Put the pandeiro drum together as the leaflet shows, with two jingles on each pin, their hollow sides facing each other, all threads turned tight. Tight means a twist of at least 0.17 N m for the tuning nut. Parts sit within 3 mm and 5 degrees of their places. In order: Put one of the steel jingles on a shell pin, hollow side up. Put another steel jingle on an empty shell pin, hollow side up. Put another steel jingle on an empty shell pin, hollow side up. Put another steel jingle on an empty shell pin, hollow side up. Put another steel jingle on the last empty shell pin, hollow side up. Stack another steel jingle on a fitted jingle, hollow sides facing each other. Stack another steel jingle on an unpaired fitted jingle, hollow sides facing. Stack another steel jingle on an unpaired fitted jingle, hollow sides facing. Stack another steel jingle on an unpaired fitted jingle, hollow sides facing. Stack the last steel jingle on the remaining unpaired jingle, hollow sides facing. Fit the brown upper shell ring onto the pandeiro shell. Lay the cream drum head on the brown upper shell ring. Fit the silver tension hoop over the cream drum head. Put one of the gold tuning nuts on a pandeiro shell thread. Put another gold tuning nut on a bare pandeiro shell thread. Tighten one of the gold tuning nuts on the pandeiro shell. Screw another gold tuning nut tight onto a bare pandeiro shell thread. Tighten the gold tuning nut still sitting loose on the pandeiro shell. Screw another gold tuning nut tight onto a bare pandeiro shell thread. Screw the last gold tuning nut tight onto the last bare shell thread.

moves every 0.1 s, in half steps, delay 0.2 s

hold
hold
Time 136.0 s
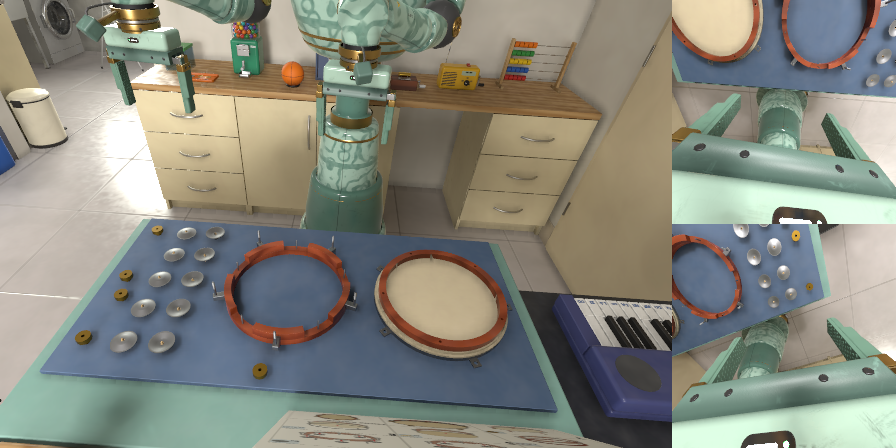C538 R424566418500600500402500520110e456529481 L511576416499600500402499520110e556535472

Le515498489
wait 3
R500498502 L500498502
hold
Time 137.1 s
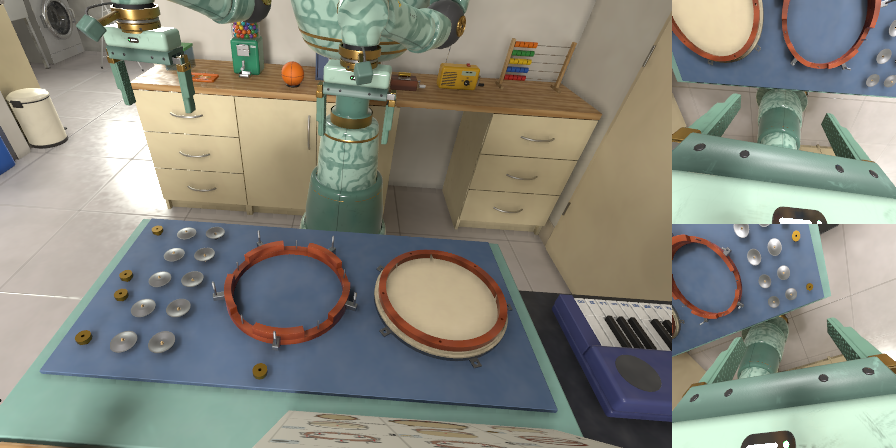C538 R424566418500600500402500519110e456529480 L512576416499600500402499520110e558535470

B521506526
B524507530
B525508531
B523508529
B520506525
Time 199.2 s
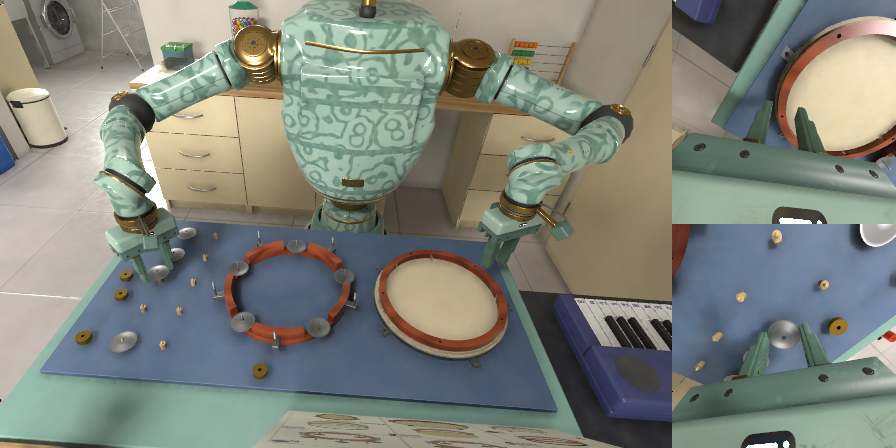C538 R416640385500600500434500424041e390584453 L588629390500600500407500462032e645572435

R587470517502538500500
R609492521502546498500
R611498521500548498500
R607498521500546498500
R601498520500544498500
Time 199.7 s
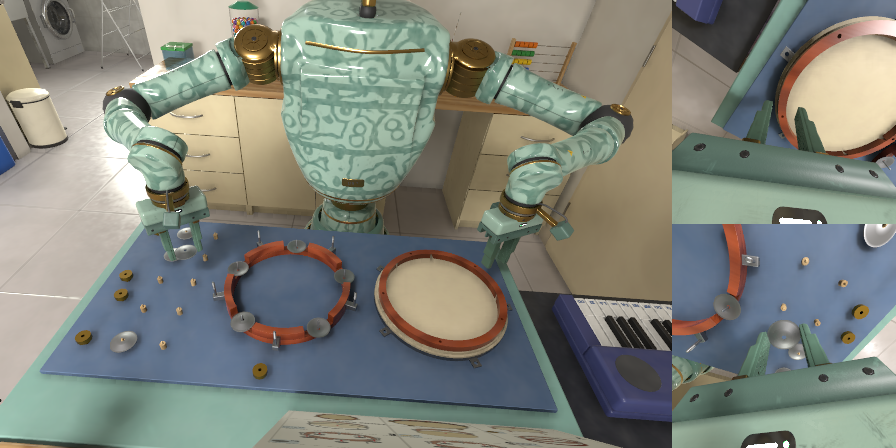C538 R435629388500600500416500446041e391580447 L588629390500600500408500462032e645572435

R581500515500534498500
R557500511500524500500
R528500506500512500500
hold
hold
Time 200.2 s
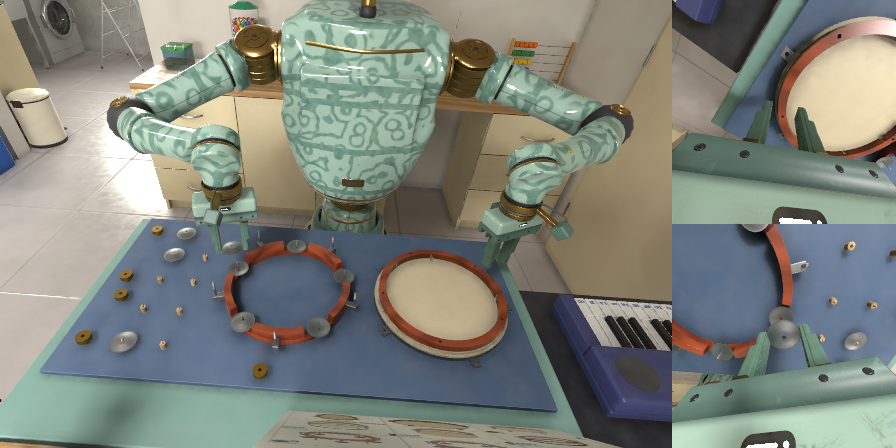C538 R455629392500600500404499474041e398581437 L588629390500600500407500462032e645572435

hold
hold
R500522500
R500544500e507532511
R500554500e509538513
R500550502
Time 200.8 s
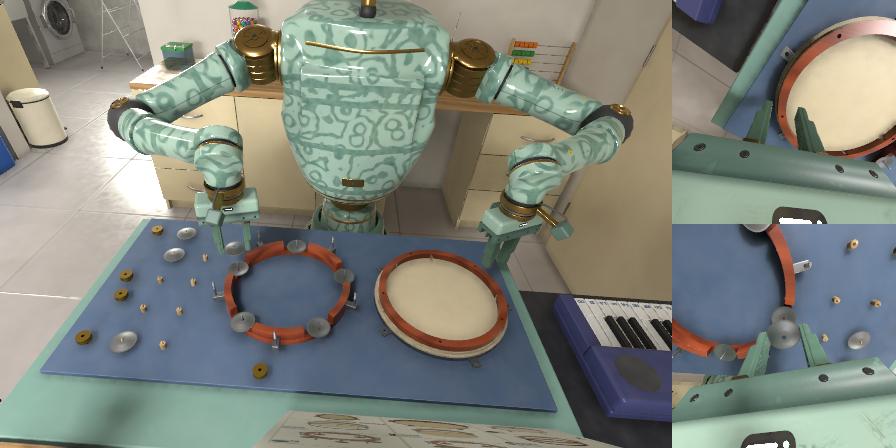C538 R455630392500600500403500474041e398582437 L588629390500600500408500462032e645572435

R500542502
R500530500500502500500
R500514500
R500504502500500500515
hold
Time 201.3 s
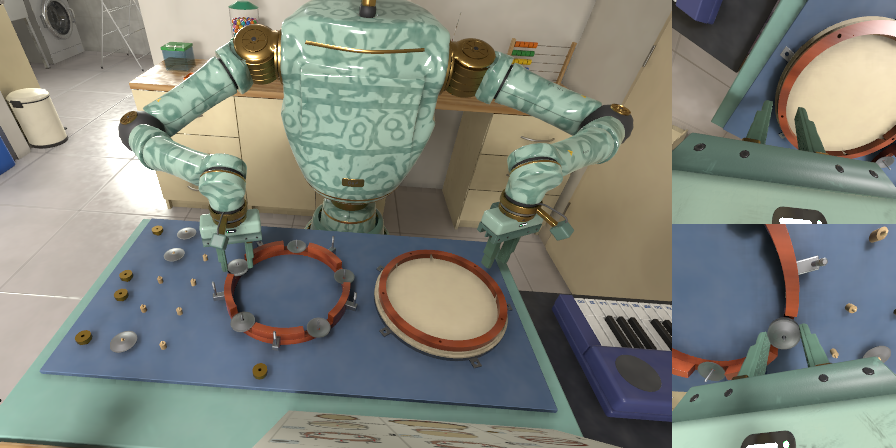C538 R455642392500600500403500474041e400590439 L588629390500600500408500462032e645572435

hold
hold
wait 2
R500472500
R496444502
R471428510500498500500
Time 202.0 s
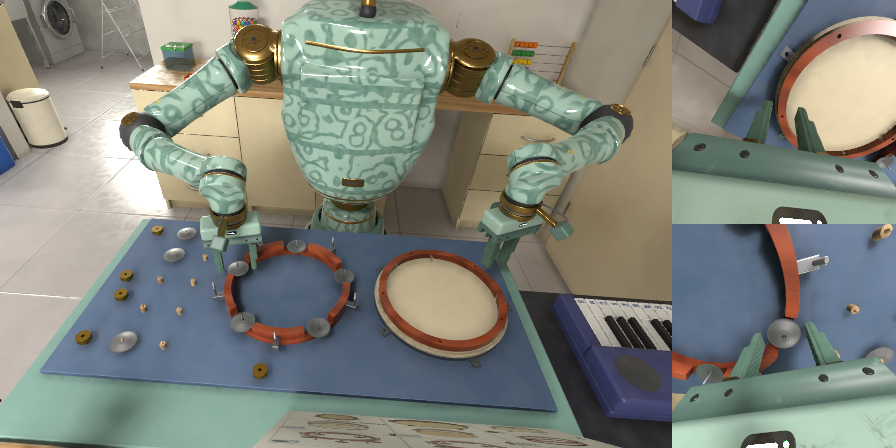C538 R455643392500600500403500474056e400590439 L588629390500600500407500462032e645572435

R440436519500496500500
R407460528500492500500
R387486535502492500500
R378498538502492500500
R385498536500492500500
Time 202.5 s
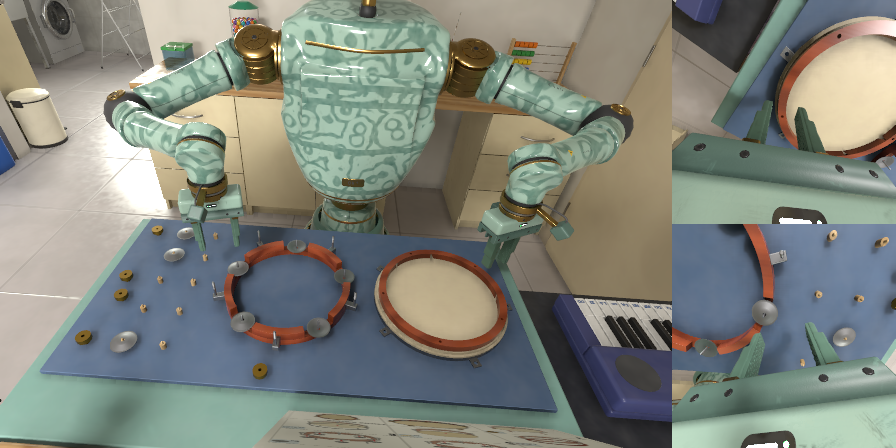C538 R444629395500600499404500472056e392579446 L588629390500600500407500462032e645572435

R407498530500492500500
R434498521500494500500
R465500509
R488500503
hold
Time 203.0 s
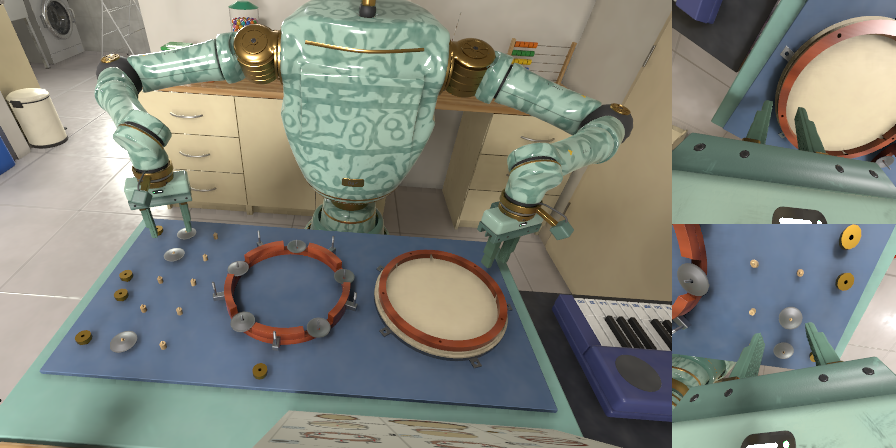C538 R419629403501600500406501465056e382568466 L588629390500600500408500462032e645572435

hold
R500520502
R500542500
R500562500
R500566500
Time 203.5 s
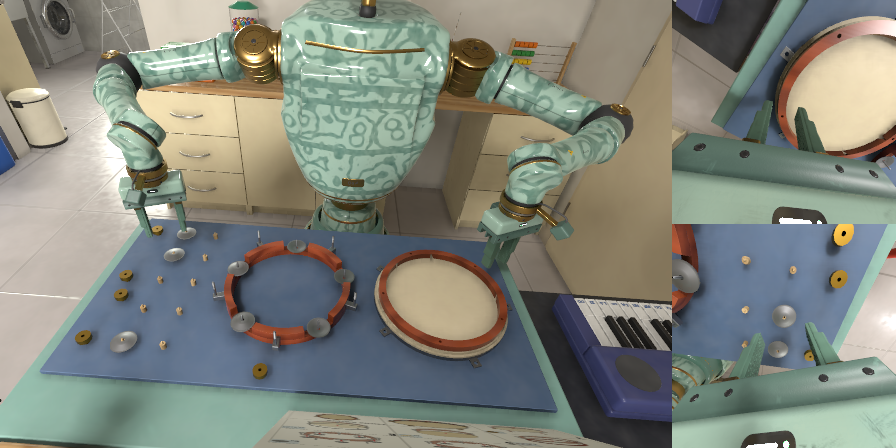C538 R417630403500600500406500465056e382568467 L588629390500600500407500462032e645572435

R502558502
R500542502
R502522502
R500506500
R500500500
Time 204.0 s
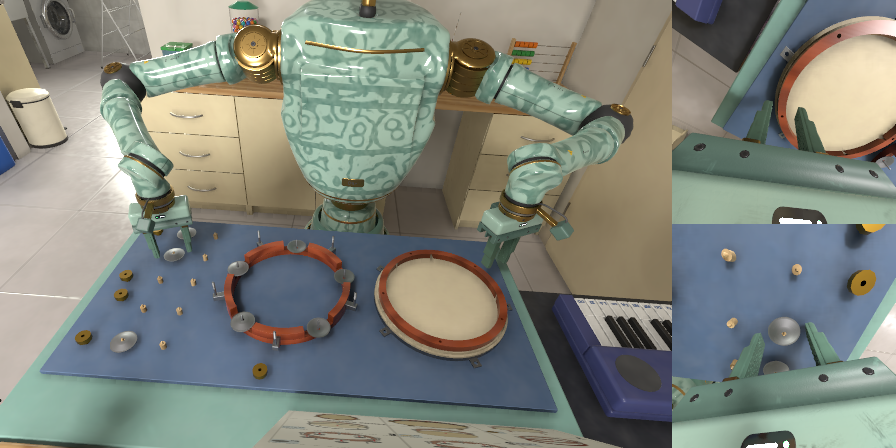C538 R417645404500600500406501465056e383573466 L588629390500600500407500462032e645572435

R500500500500500502460
R500498500500500500460
R500498500500500500460
R500498502500500500490
R500500502500500500490
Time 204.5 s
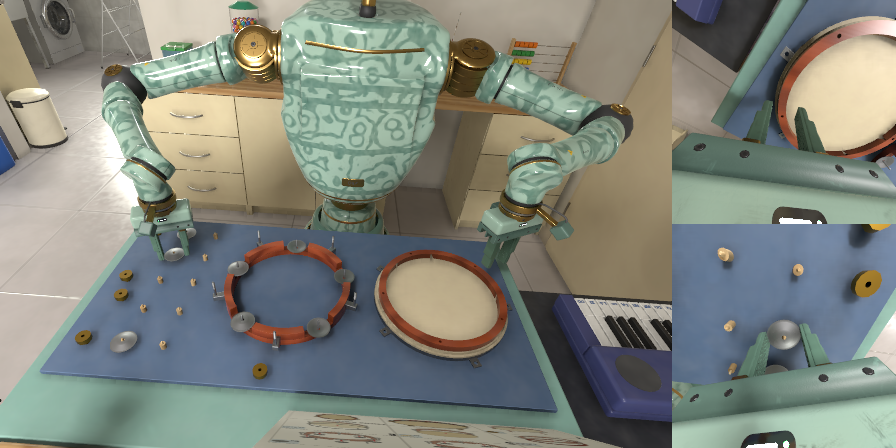C538 R417646403500600500406500465042e383574466 L588629390500600500408500462032e645572435

R500500500500500500490
hold
R500498500
hold
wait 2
R500474502
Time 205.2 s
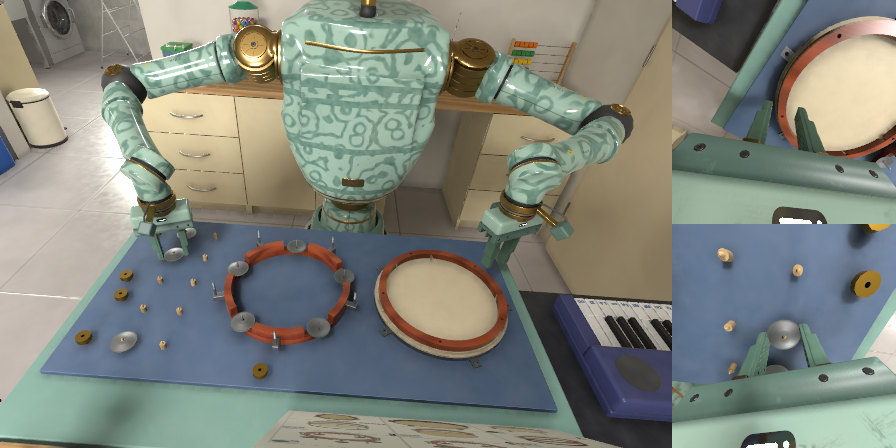C538 R417646403500600500406500465041e383574466 L588629390500600500407500462032e645572435

R502448502
R512422503500498500500
R528414504500494500500
R562438507500486500500
R595474512502480500500
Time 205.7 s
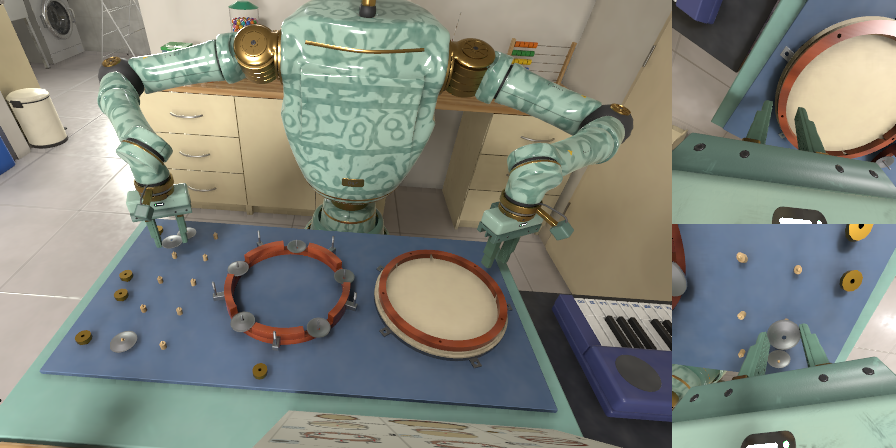C538 R418634404500600499407500464041e382570466 L588629390500600500408500462032e645572435

R615496514502476500500
R619500512502476500500
R621500514500474498500
R619498514500474498500
R617498514500476498500
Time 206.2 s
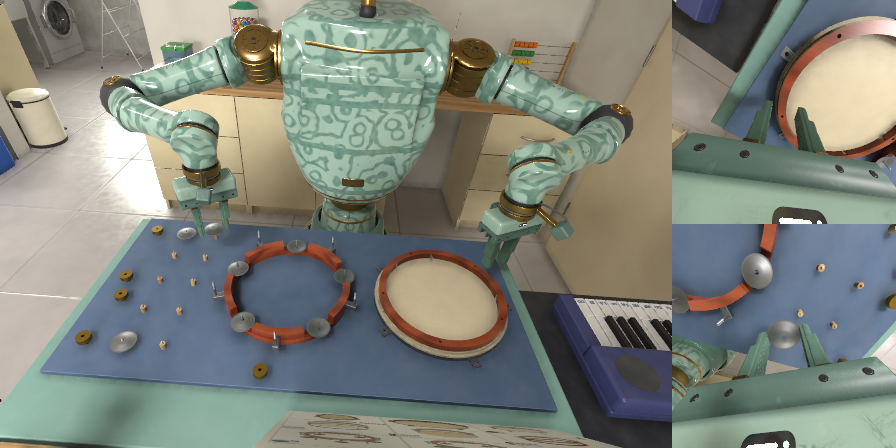C538 R444629406499600500415500447041e387577454 L588629390500600500408500462032e645572435

R617500514500476500500e572536412
R615500514500476500500e579530414
R609498513500476498500e581522422
R585498511500482498500e567512441
R559500509500488498500e549508462
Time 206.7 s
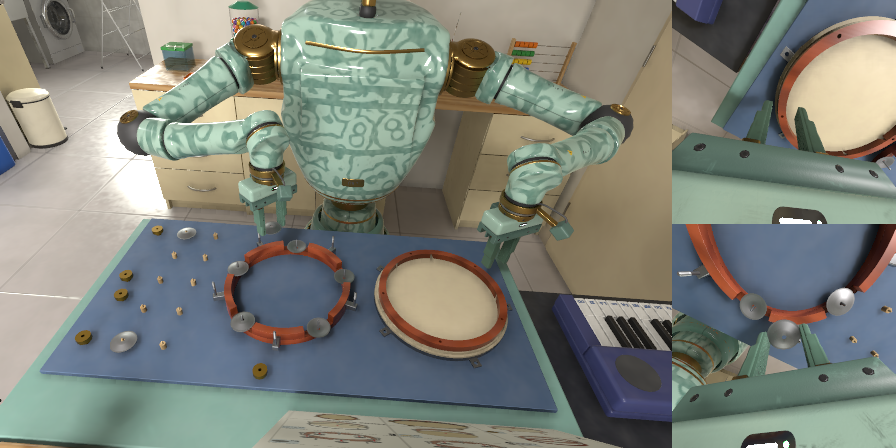C538 R474629410499600500429499430041e404586432 L588629390500600500408500462032e645572435

R530498504e526504482
R510498503500498500500
hold
hold
hold
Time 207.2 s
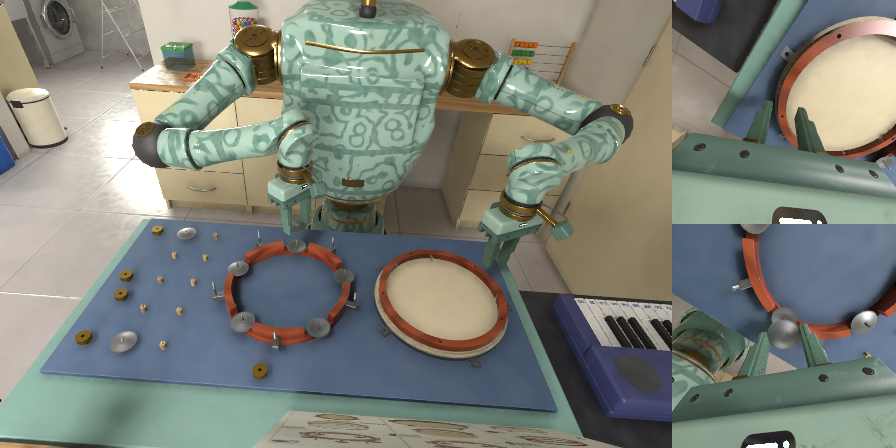C538 R485629411500600500434500424041e415588423 L588629390500600500407500462032e645572435

hold
R498500502
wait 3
R500522500
R498544500
R498556502
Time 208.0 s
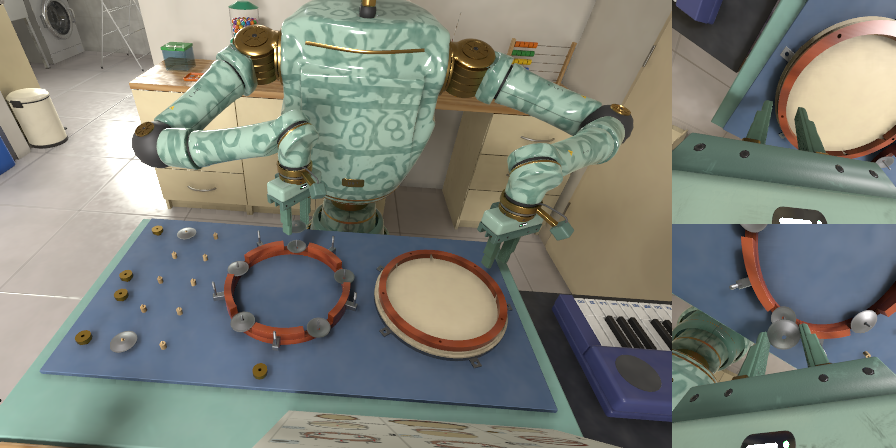C538 R485629411500600500434500425041e415588423 L588629390500600500408500462032e645572435

R500552502
R500542502e504538524
R500530500
R500514500
R500504500500500500515
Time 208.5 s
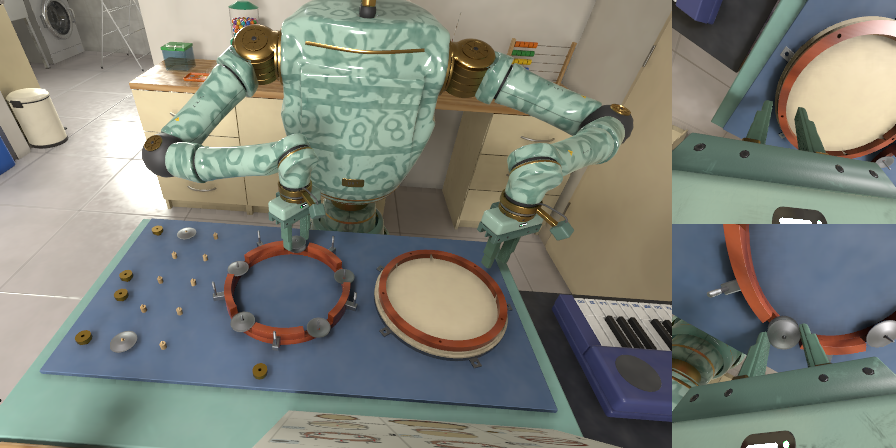C538 R485641411500600500434500425041e415597428 L588629390500600500408500462032e645572435

hold
hold
hold
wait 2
R500470502
R496442502
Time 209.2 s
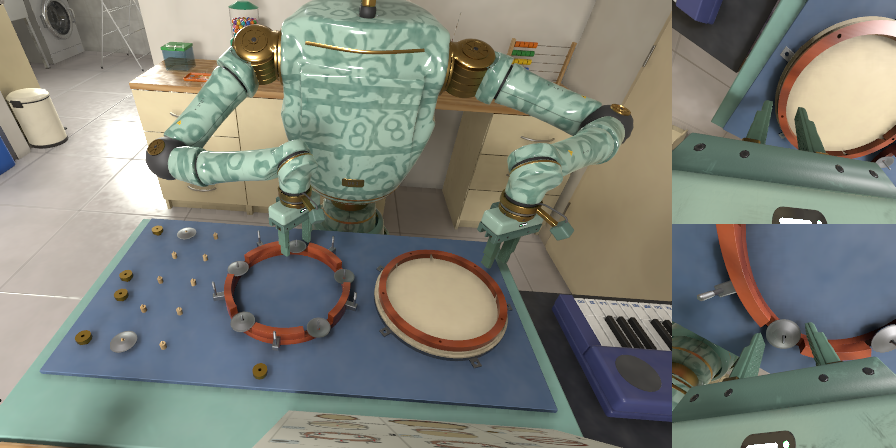C538 R485643411500600500434500424056e416599430 L588629390500600500408500462032e645572435

R469430505
R435436511
R400460518e414462565
R382484522e403476600
R372498523500500500500
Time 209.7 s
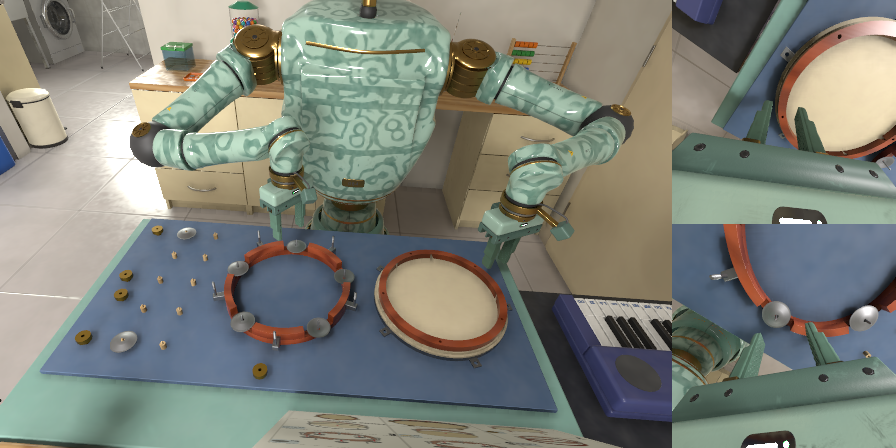C538 R479631412500600500434500425056e409588428 L588629390500600500407500462032e645572435

R370500521
R370500523
R372500523
R372500521
R380498520
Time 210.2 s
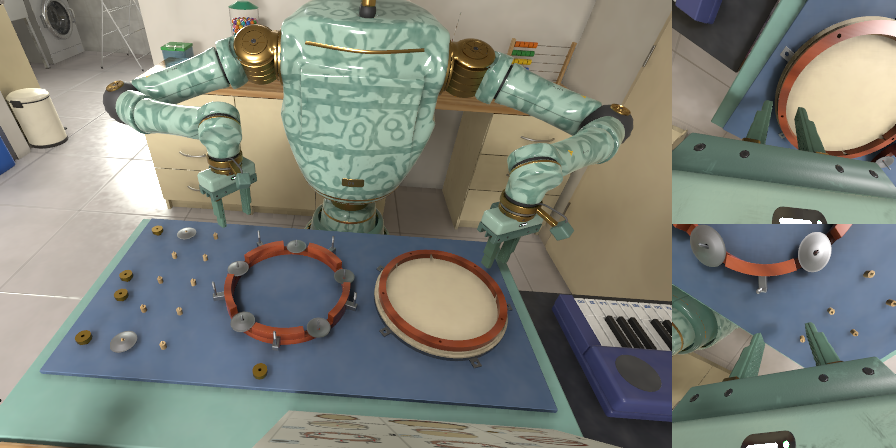C538 R447629418501600500434501425056e386577458 L588629390500600500408500462032e645572435

R402498516
R431498512
R463498507
hold
R500500500
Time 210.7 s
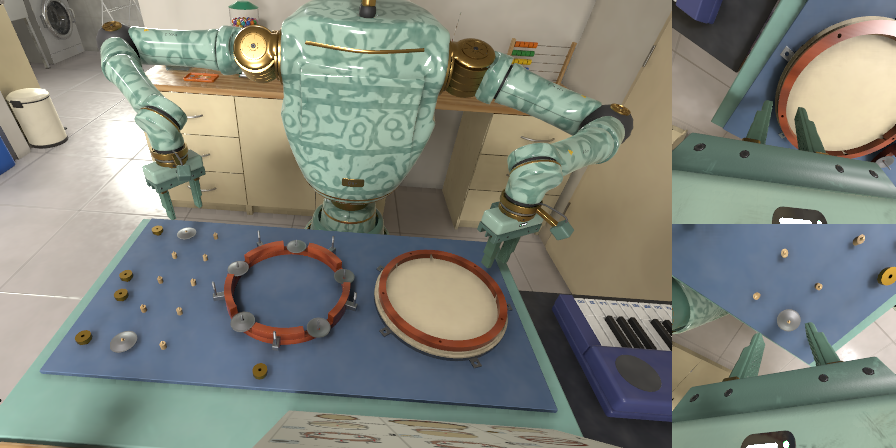C538 R419629422501600500434500425056e380554480 L588629390500600500408500462032e645572435

R500500500
R500502500
R500520502
R502542500
R502560500
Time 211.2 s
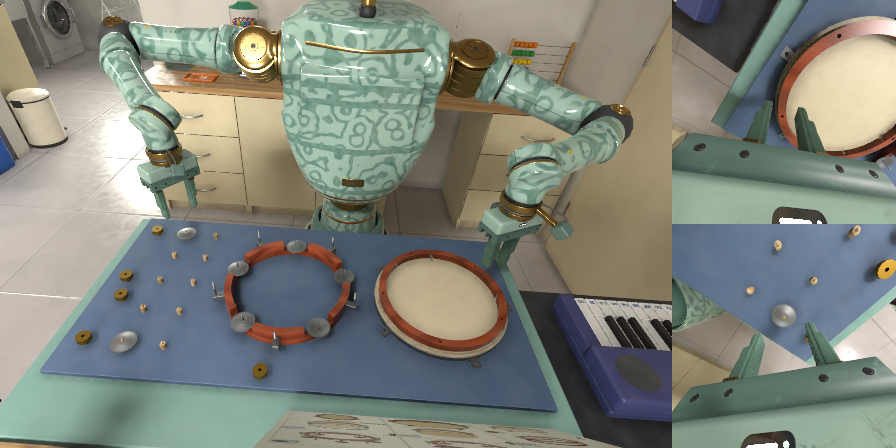C538 R418629422500600500434500425056e380553481 L588629390500600500407500462032e645572435

R500566500
R500558502
R500542500
R500522500
hold
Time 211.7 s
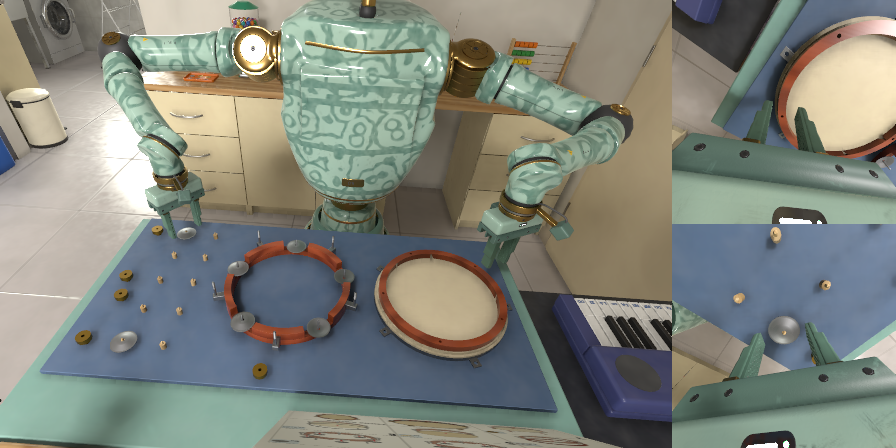C538 R418644422500600500434500425056e380560478 L588629390500600500407500462032e645572435

hold
R500498502500500500460
R500498502500500500460
R500500500500500500460
R500500500500500500490
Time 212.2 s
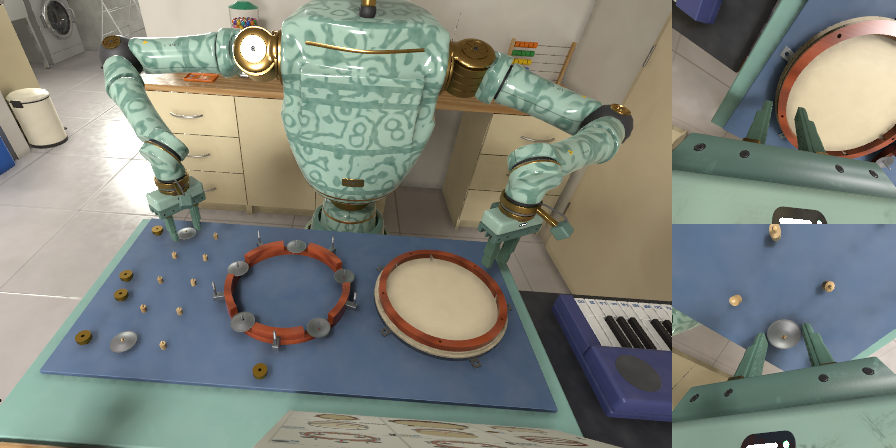C538 R418646422500600500434500425041e380561477 L588629390500600500408500462032e645572435

R500498500500500500490
R500498500500500500490
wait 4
R500474502
R504444500
R516420495
R533416489
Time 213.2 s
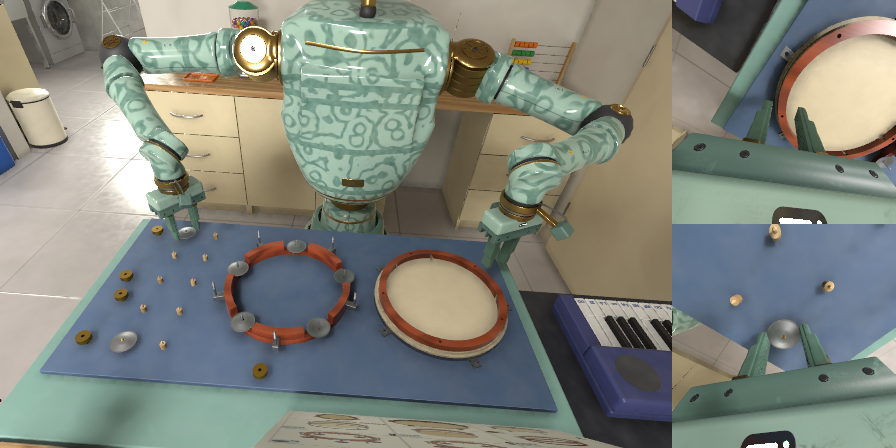C538 R418644422500600500434500425041e380560477 L588629390500600500407500462032e645572435

R568444478
R599478466
R616498460e533614390
R622500456
R620498458
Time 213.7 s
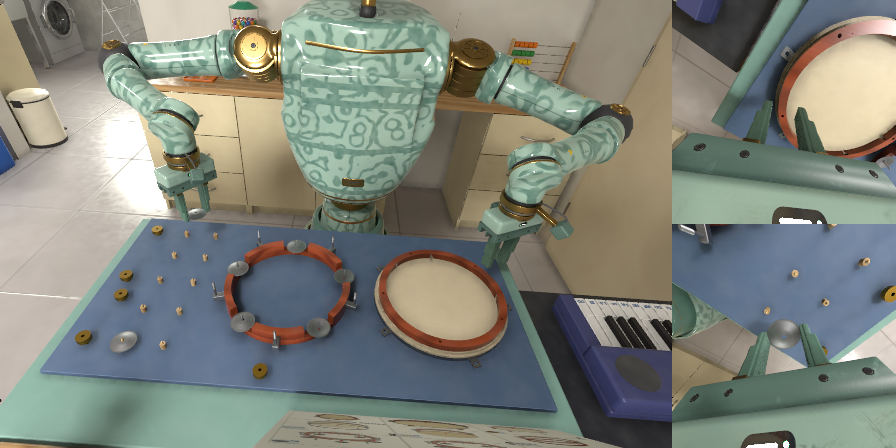C538 R431629418500600500434500425041e381567471 L588629390500600500408500462032e645572435

R622498458
R618500460
R620500460
R620498460
R618498460e600516414
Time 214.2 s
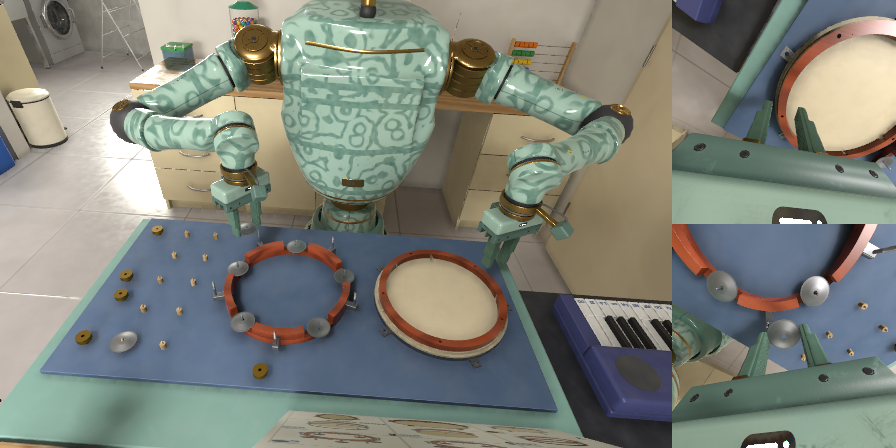C538 R462629407500600501434500424041e398585439 L588629390500600500408500462032e645572435

R618498460e605514426
R618500460e608510435
R616500462e609504445
R611500463e606504459
R589498469
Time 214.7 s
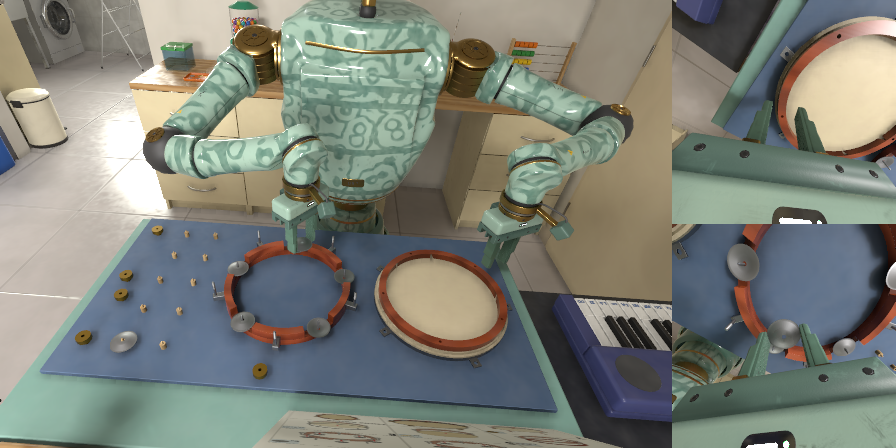C538 R492629396499600501435500424041e425588417 L588629390500600500408500462032e645572435

R564500479
R531500489
hold
hold
hold
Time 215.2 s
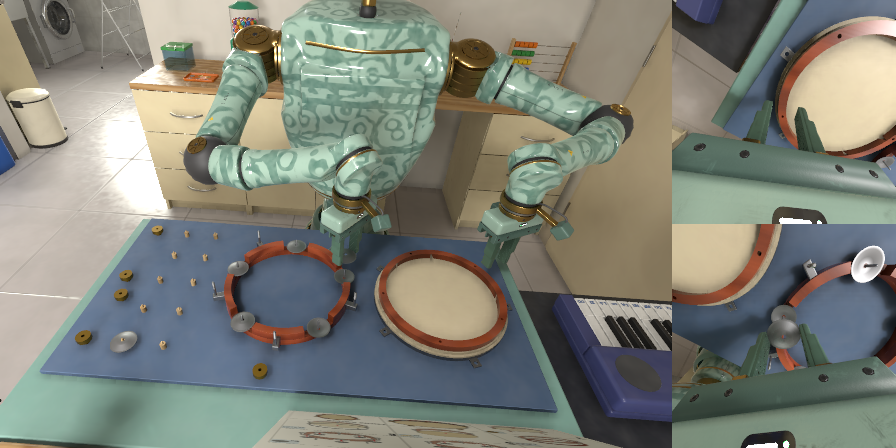C538 R512629389499600500435500424041e444588410 L588629390500600500407500462032e645572435

R500522502
R500544502
R498554504
R498550502e504544522
R500542502
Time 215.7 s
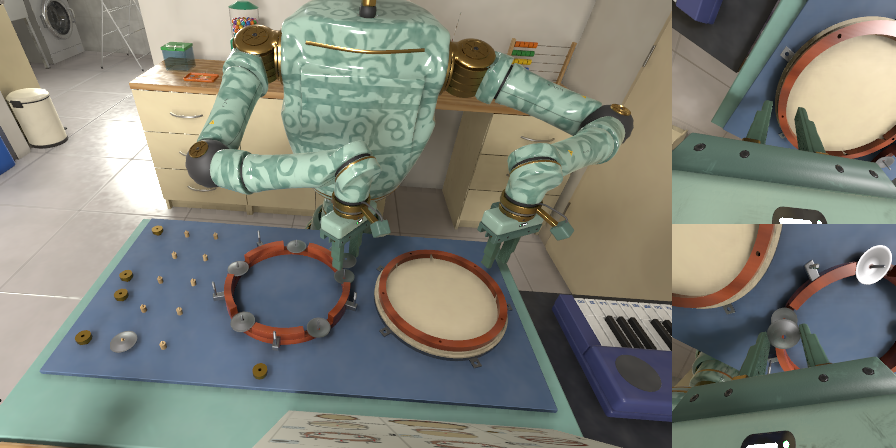C538 R512633389500600500435500424041e444591411 L588629390500600500408500462032e645572435

R500528502
R500514502
R500504500500500500515
R500500500
hold
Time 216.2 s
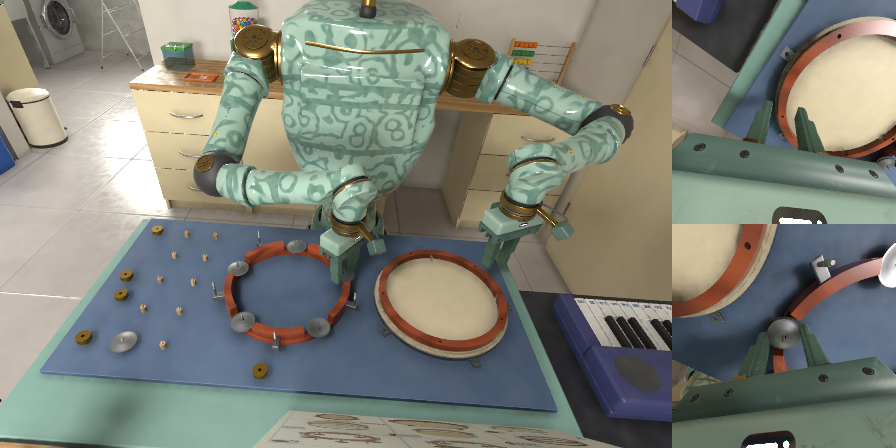C538 R512643390500600500434500424041e445599415 L588629390500600500408500462032e645572435

hold
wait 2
R500472500
R496444498
R471430488
R440438477500498500500e451460492
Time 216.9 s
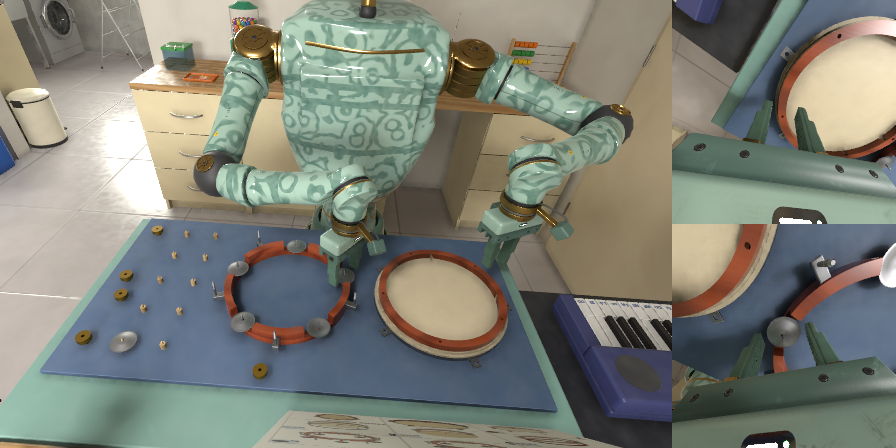C538 R512641390500600500435500424056e445597414 L588629390500600500408500462032e645572435

R409462462e433478510
R389486455500496500500e426494524
R382498450e427502530
R382500450500496500500e435502531
R382500450e443500531
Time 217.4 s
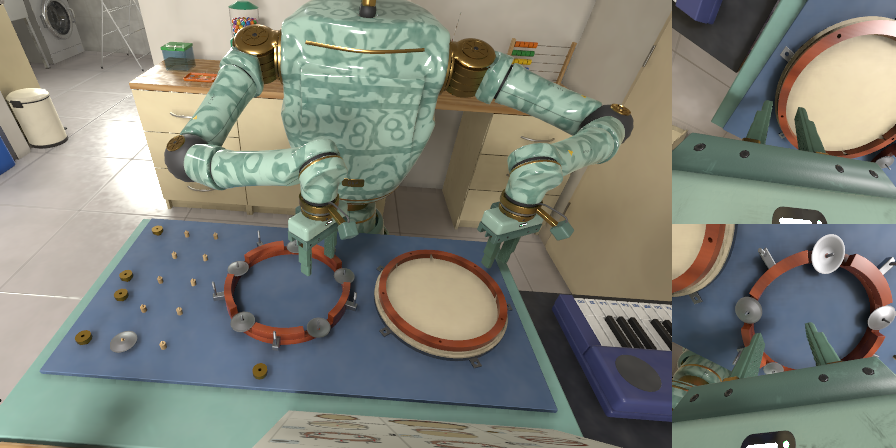C538 R495629382500600500436500423056e432589414 L588629390500600500407500462032e645572435

R382500452500496502500e451500530
R382500450e460498525
R382500450500496502500e468498521
R384498450e474496518
R384498450498498502500e483496511
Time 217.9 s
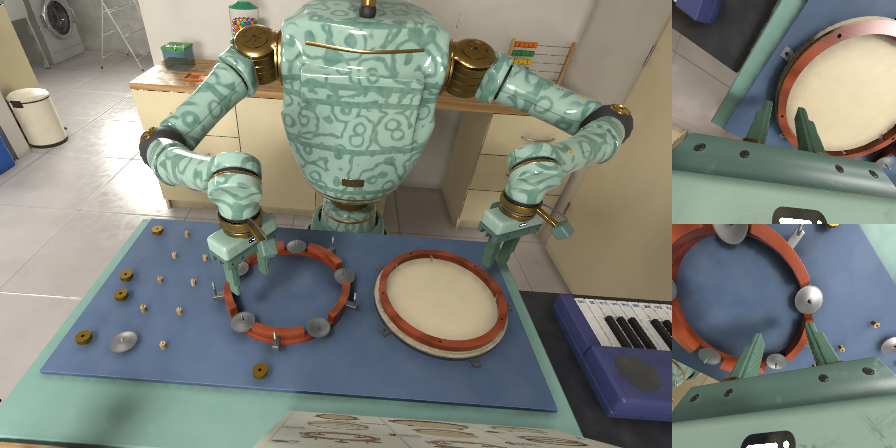C538 R465629369501600500438501421056e417590422 L588629390500600500408500462032e645572435

R382500450498498502500
R382500450498496502500
R382498450
R390498453498496502500
R415498463
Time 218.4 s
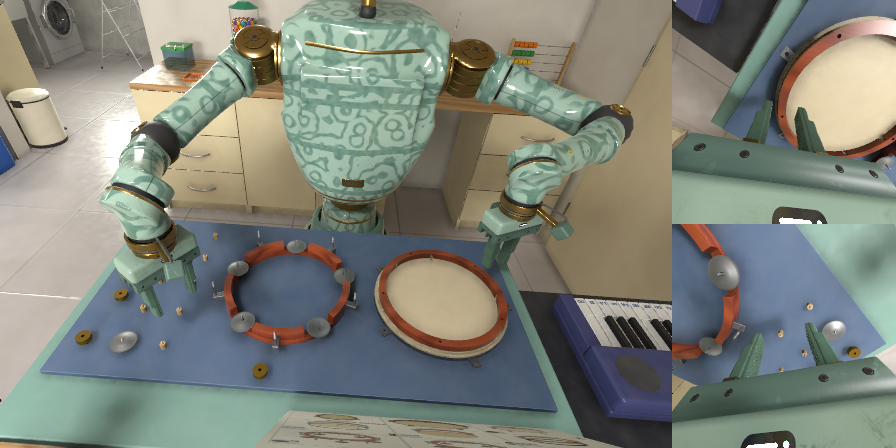C538 R434629356501600500441501419056e413588424 L588629390500600500407500462032e645572435

R440498473
R467498485
R491498493
hold
R502498498500500500500
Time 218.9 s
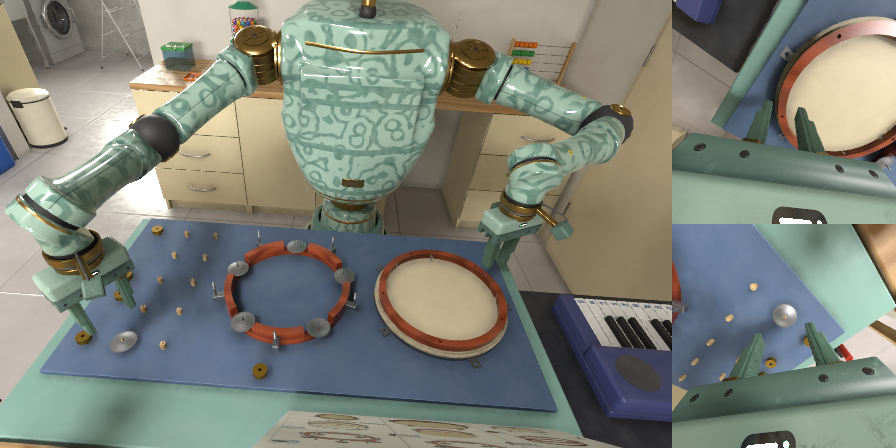C538 R414629348501600500442501418056e416583420 L588629390500600500408500462032e645572435

R502500500
hold
hold
hold
R500518502
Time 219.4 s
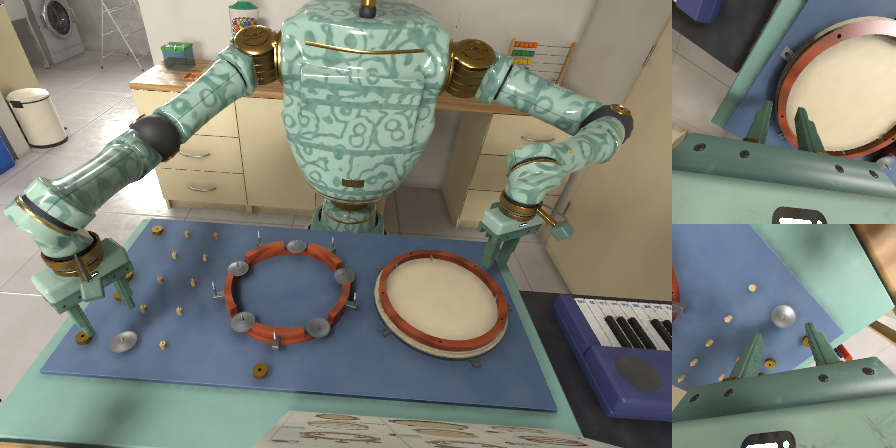C538 R414629347500600500442500418056e416582419 L588629390500600500407500462032e645572435

R500540502
R500560502
R500566502
R500558502
R502542500
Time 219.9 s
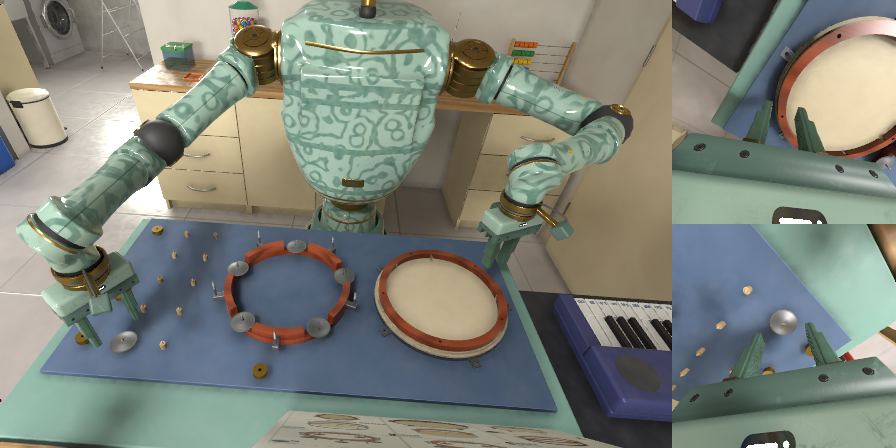C538 R414638347500600500442501418056e417585420 L588629390500600500407500462032e645572435

R500520500
hold
R500500502
hold
hold
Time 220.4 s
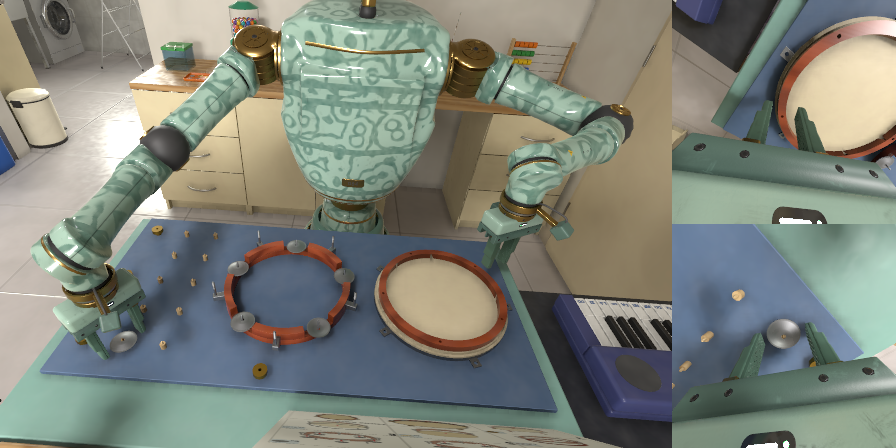C538 R414646347500600500442500418056e420588420 L588629390500600500407500462032e645572435

R500498500500500500460
R500498500500500500460
R500498500500500500460
R500500502500500500490
R500500502500500500490
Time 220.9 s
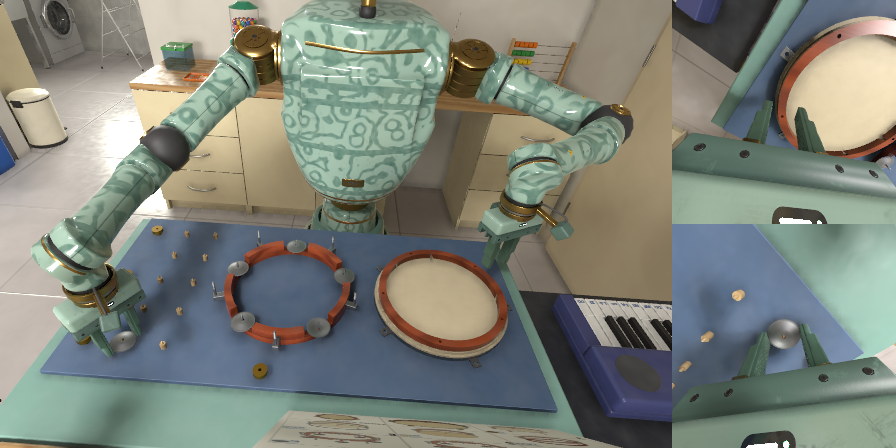C538 R414646347500600500442500418041e420588420 L588629390500600500408500462032e645572435

R500498502500500500490
R500498500
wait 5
R500472502
R504444502
R514418503500496500500
R534416505500492500500
